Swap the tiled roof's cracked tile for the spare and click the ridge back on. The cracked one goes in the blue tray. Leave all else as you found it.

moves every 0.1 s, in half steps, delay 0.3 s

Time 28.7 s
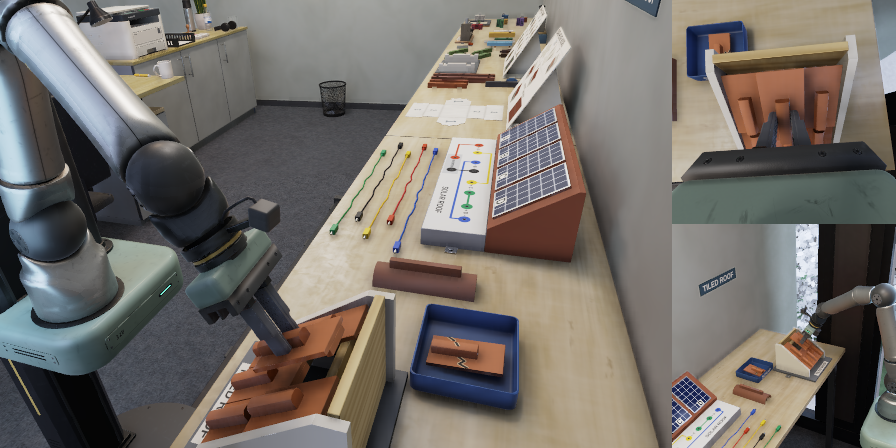C529 R479601357547587485469500405019e389507416

hold
R500500500
hold
hold
R503504500
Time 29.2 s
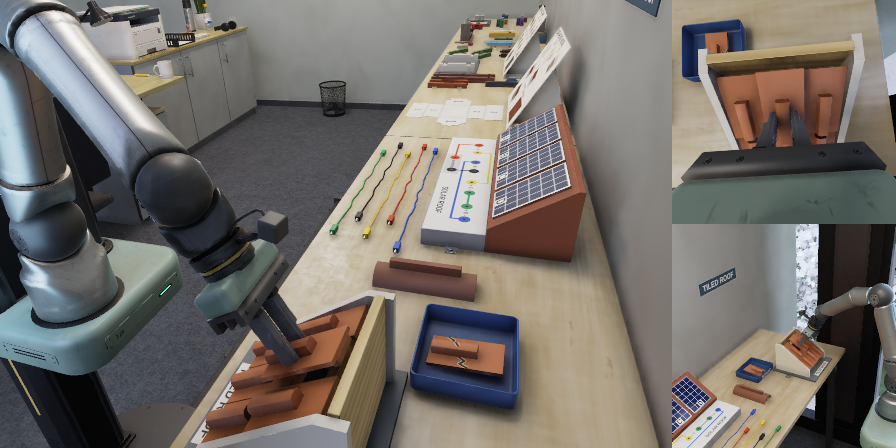C529 R480603356547587485469500405019e391508415

R506510500
R507512499
R506512497
R506510497
R504508499
R500506500
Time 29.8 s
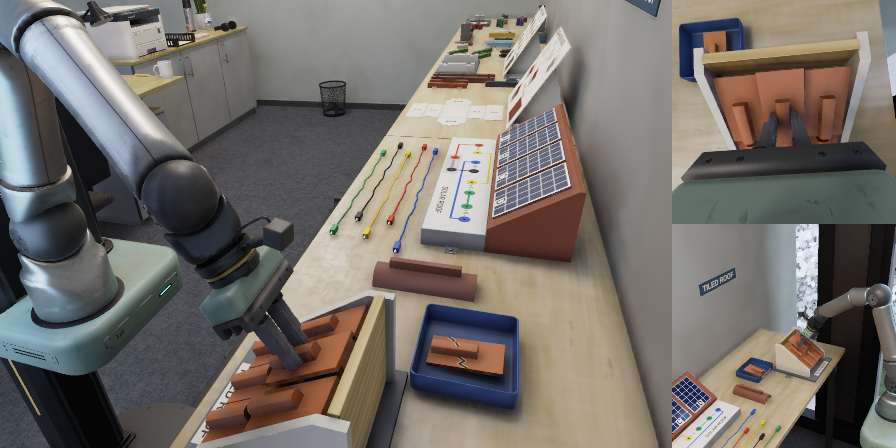C529 R481606356547587485469500405019e393509414

R496504501
hold
hold
R500500500
hold
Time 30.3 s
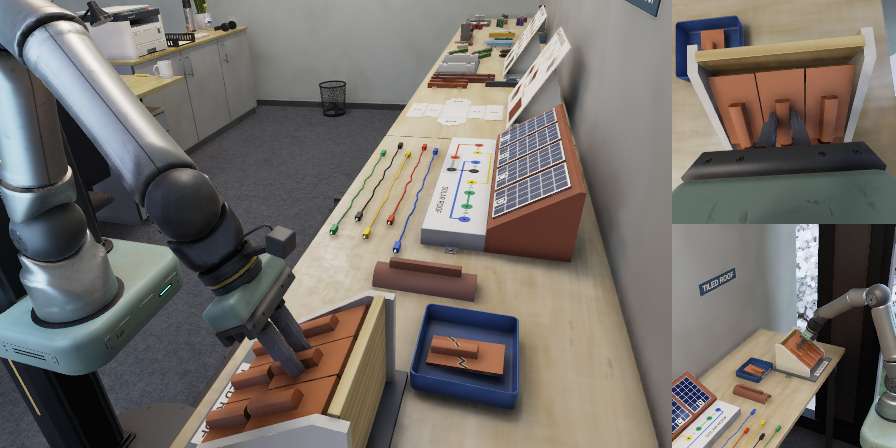C529 R482608356547587485469500405019e394509413

R500500500500500500513
hold
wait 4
R494490503
R489476505
R481462512
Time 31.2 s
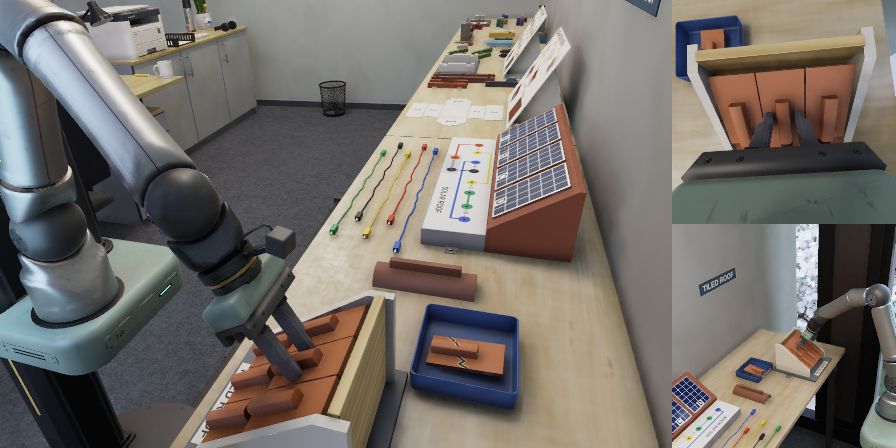C529 R482607356547587485469500405032e394509413

R482456519503500503508
R497462544504500507500
R518472568503500511500
R533484584504500513500
R543496589505500514500
